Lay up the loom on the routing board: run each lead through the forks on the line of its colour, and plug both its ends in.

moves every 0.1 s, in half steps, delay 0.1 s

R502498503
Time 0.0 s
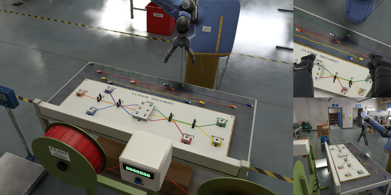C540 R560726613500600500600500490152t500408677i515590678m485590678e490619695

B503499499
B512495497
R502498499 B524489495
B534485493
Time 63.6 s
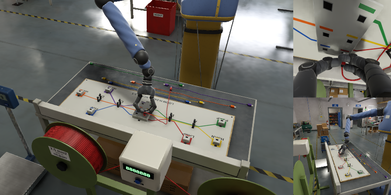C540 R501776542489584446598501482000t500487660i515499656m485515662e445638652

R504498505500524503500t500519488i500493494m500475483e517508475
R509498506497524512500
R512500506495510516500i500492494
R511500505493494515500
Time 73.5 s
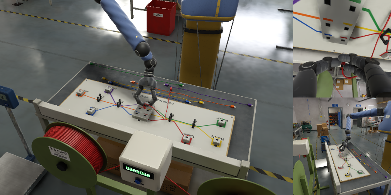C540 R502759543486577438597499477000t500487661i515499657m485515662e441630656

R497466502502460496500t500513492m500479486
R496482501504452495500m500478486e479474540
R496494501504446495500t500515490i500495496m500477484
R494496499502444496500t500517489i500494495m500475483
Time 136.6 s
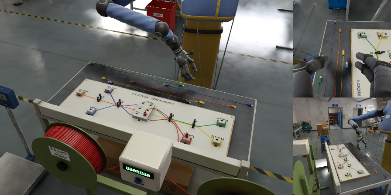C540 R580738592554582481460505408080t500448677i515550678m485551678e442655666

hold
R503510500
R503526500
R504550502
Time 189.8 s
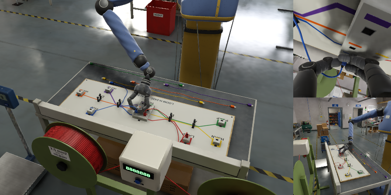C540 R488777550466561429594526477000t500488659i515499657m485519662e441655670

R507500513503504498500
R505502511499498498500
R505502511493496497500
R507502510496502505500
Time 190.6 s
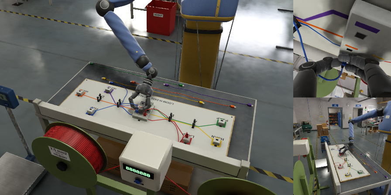C540 R489777551462560430592527473000t500488659i515499657m485519662e442657669

hold
hold
hold
R503498498508498497500
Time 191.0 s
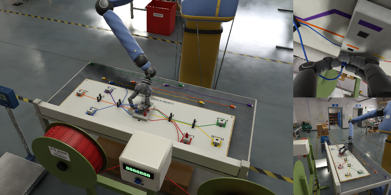C540 R489777551464562430593525475000t500488659i515499657m485519662e441656670

R502498499515498494500
R501496502519500491500
R502496503521500492500
R502498503525500490500t500517489i500492495
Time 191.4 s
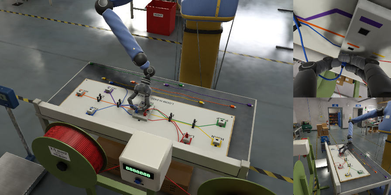C540 R488778551467569436595524478000t500488659i515499657m485519662e440656672

R501498502526500488500t500514491i500495496m500480489
R500498500521500492500t500510494i500497498m500483491
R499502498515498494500t500509495i500498499m500484492
R500506500505502496500
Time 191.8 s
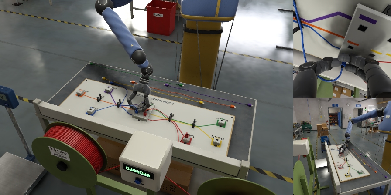C540 R489778551473581448596520482000t500488659i515499657m485519661e441655669

R501508502497508500500t500512493i500497497m500483491
R501510502501502502500t500514491i500495496m500481490
R500512500509492506500t500516490i500494495m500480489e508498480
R499512498505496504500t500517489i500492495m500479489
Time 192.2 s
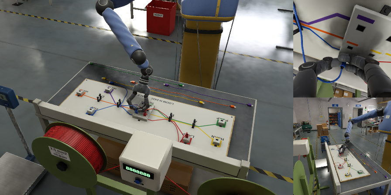C540 R489778551474582450596519481000t500488659i515499657m485518661e441656669

R500512500498502501500t500519487i500491493m500477487
R500510500497504500500
hold
hold
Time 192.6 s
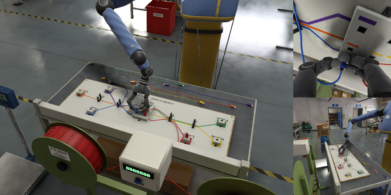C540 R489780551474583450596520482000t500488659i515498657m485519661e442655668

R499508498499494498500
R499510498499492498500
R499510498502504503500
R502512499503514508500t500520487m500478490
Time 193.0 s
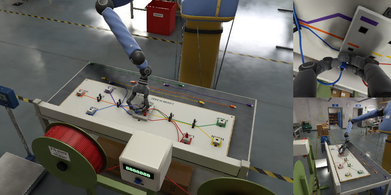C540 R489780551476583449597518484000t500488659i515498657m485519661e441655669

R503512498502504506500
R500514500498490501500
R498514501498494501500
R498516501500504503500
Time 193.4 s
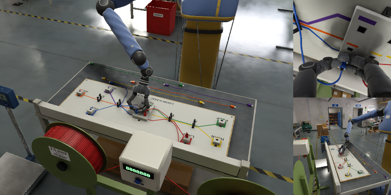C540 R489780551475583450597519483000t500488659i515498657m485519661e441655668

hold
hold
R500514500
R500506500500500503500t500517489i500494496m500481491
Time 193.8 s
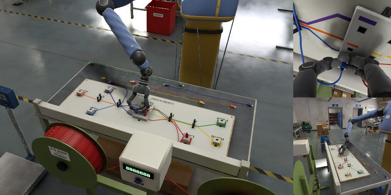C540 R489780551474583450597519482000t500488659i515498657m485519661e442656668

R501496502498500501500t500511493i500497497m500486494
R501494502498500501500t500504498i500499499m500495498
Rt500499500i500501500m500501500
Rt500497500i500502500m500502500
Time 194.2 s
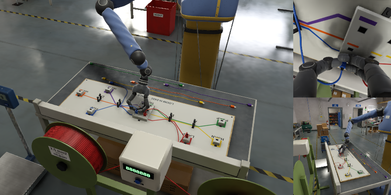C540 R488780551475583450597518483000t500488659i515498657m485519662e441655669

Rt500496500i500503500m500503500
Rt500495500i500505500m500504500
Rt500491500i500514501m500510499
Rt500493499i500518502m500510498
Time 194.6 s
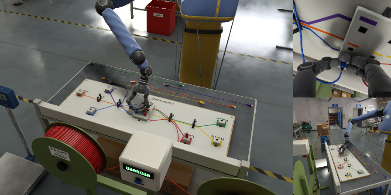C540 R488779551475583450597519483004t500485660i515501657m485521662e441655669

Ri500518502m500510498
R504498499i500517503
R504498499i500514503m500502500
R504488499i500512503m500498500
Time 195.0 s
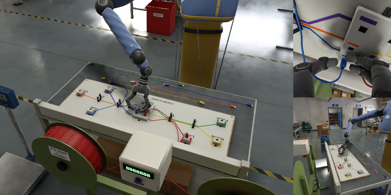C540 R488779551475583450597519483024t500478659i515517658m485531659e441655669

R506476498i500510504m500497501
R503470498i500502502m500496501e498484494
R503472500i500495500m500496501e498486497
R503480500i500493499m500495500
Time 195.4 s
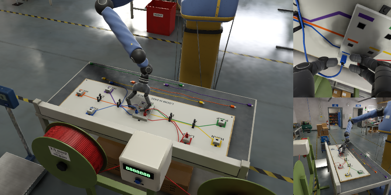C540 R489775551475583450597519483029t500478658i515529661m485529660e441653668

Ri500494499m500494500
Rm500494500
Rt500501500i500496500m500496500
Rt500502500i500495500m500495500
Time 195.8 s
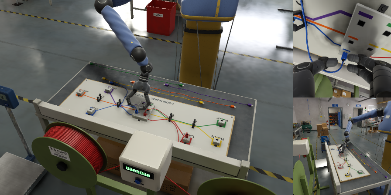C540 R489773550475583450597519482022t500478659i515522660m485523660e440652668

Rt500503500i500495500m500495500
Rt500503500i500494500m500495500
Rt500504500i500494500m500495500
Rt500504500i500495500m500495500
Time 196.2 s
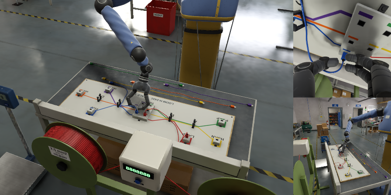C540 R489773550475583450597519482014t500480659i515516660m485518660e440652668

Rt500504500i500494500m500495500
Rt500504500i500494500m500495500
Rt500504500m500495500
Rt500504500m500495500
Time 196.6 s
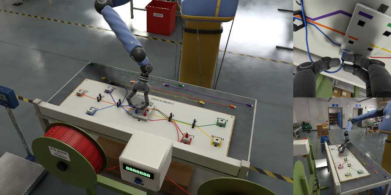C540 R489773550475583450597519482004t500485659i515510661m485512660e440652668

Rt500505500i500494500m500495500
Rt500505500m500494500
Rt500505499m500494499
Rt500505499i500498499
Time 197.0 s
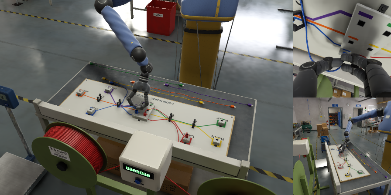C540 R489773550475583450597519482000t500490659i515504661m485507661e440652668

Rt500505500
Rt500501499i500498498m500497498
R502498503t500504497i500495497m500495497
R502502503t500507494i500492495m500492495
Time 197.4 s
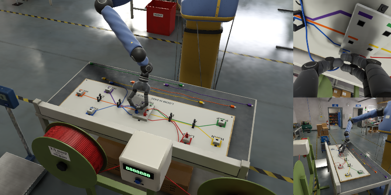C540 R489773550475583450597519482000t500492660i515505661m485506661e440652668

R502506503t500510493i500491494m500490494
R502508503t500509494i500491495
R502508503
R501508502
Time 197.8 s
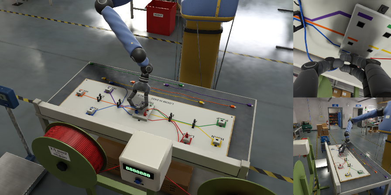C540 R489775551474583450597519482000t500493658i515503660m485503659e441653668

R501510502m500493497
R502510503
R501510504
R500512503
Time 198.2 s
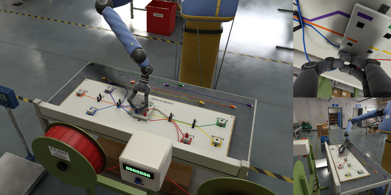C540 R489776550474583450597519482000t500493657i515502660m485502658e441654668

R500514503
R501516504
R501520504
R500518503
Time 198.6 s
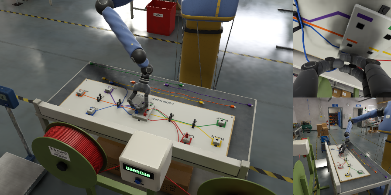C540 R489777551474582450597519482000t500494656i515502659m485501657e441654668

R500518503
Ri500493496
hold
R501498502
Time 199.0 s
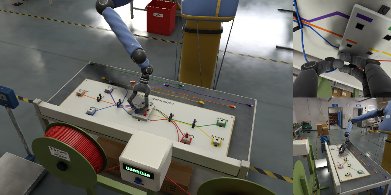C540 R490777551474582449597519482000t500494656i515502659m485501657e441655668

R500498503
hold
hold
R500502503
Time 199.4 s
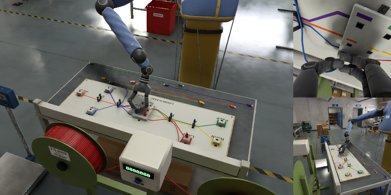C540 R490776550475583450597519482000t500494657i515502659m485501657e441654668

hold
R500502503
R498500504
Rt500507496i500494496m500496498
Rt500500498i500501498m500503500
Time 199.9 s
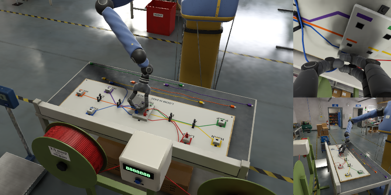C540 R489776551474583450597519482000t500494657i515502659m485501657e441654668

Rt500490501i500512500m500514502
Rt500484502i500518501m500515502
R501500502t500484503i500515501m500518503
Ri500510501m500512502
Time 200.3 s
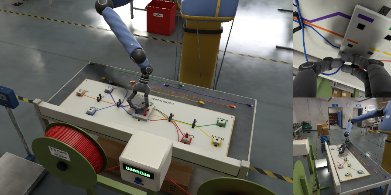C540 R489777551474583450597519482001t500487657i515511659m485510658e441654668

Rt500496501m500507501
hold
Rm500500501
Rt500501500m500499500
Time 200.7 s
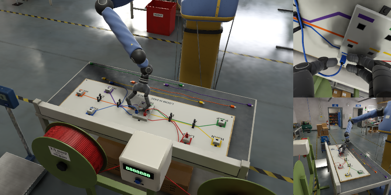C540 R489777551474583450597519482022t500477659i515521660m485522660e441654668

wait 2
R504490505t500494500i500506500m500506500
R508482511t500486501i500514501m500514501
R514466522t500484507i500522513m500522513
R517452534501500502500t500477517i500525518m500524518
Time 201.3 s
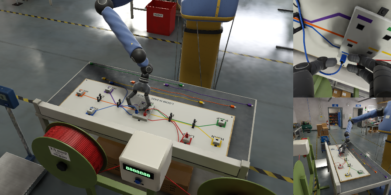C540 R489776551475583450597519482026t500475659i515523660m485523660e440654669

R513440552504496502500
R505432568510492503500m500509507
R487434584519486506500e471448538
R469442594526480508500
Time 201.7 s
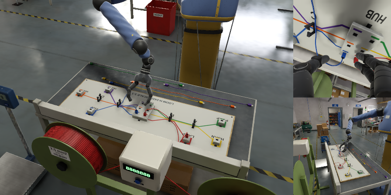C540 R492763562475584451597521486078t500450676i515550678m485550678e436648676

R450458598533474511500t500499500
R440474601538468512500
R435490601544466513500
R435500601544464513500
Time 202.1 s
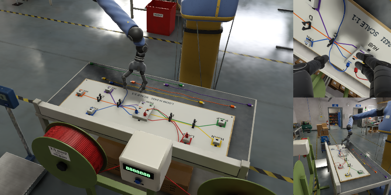C540 R482755583477591465595528511080t500449677i515551678m485551678e430637687

R437508600545464514500
R438510602545464514500e495484514
R438510602545466514500e494486512
R436510603543466516500e497494510
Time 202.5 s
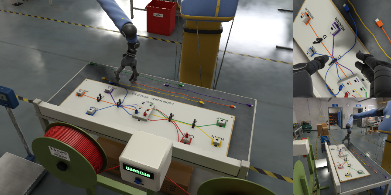C540 R468756606474596488584529545080t500448677i515551678m485551678e428632694

R438510602543464515500e499502508
R438510599542464514500e500496503
R440514595539468513500e500482490
R446516589537472513500e500474480
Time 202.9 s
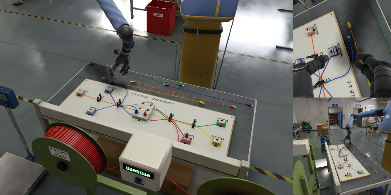C540 R454759628465593508566518573080t500448677i515551678m485551678e427631697

R447524588533474511500e504476478
R445534594530476510500e501490494
R444546593524480510500e500508507
R451556585517484507500e501518514
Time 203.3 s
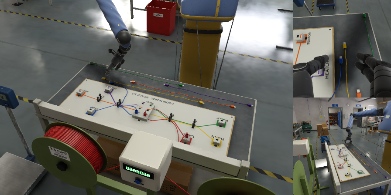C540 R441765647454586522548503588080t500448677i515551678m485551678e427626695

R464556566514490505500
R476550545508494504500
R488536524504496502500
R498522511
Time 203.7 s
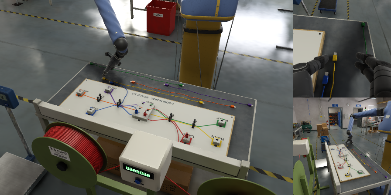C540 R432778662449582527540496591080t500448677i515551678m485551678e427630696

R502510503e500512507
hold
R502498503
hold
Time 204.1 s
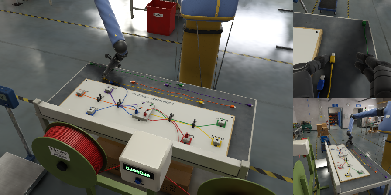C540 R431781663449581527540495592080t500448677i515551678m485551678e427632696

hold
hold
R501498502
R498502504
R496504505
